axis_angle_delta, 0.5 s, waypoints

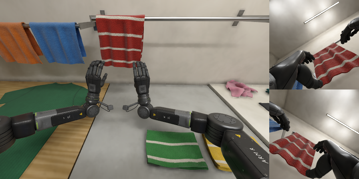R 636 -5 444, 94 16 31, -33 6 94, 74, tips 15 2 124, 21 91 125, 4 92 125, -13 92 122, -28 93 108. L 636 166 448, 92 -23 31, 33 4 -94, 74, tips 15 -2 124, 21 -92 125, 4 -91 125, -13 -92 122, -28 -94 107. Base. Head 0 30. Camera 147 1 681, 80 0 -60, 0 -100 0

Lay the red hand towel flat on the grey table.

right position: 7.1 0.1 0.3; rotation: -0.02 -1.00 -0.09 8.1; gripper: 7.4; thumb: 0.0 0.0 0.0; index: 0.0 0.0 0.0; middle: 0.0 0.0 0.0; ring: 0.0 0.0 0.0; little: 0.0 0.0 0.0
left position: 7.1 -0.4 0.4; rotation: -0.06 -0.99 -0.12 8.5; gripper: 7.5; thumb: 0.0 0.0 0.0; index: 0.0 0.0 0.0; middle: 0.0 0.0 0.0; ring: 0.0 0.0 0.0; little: 0.0 0.0 0.0
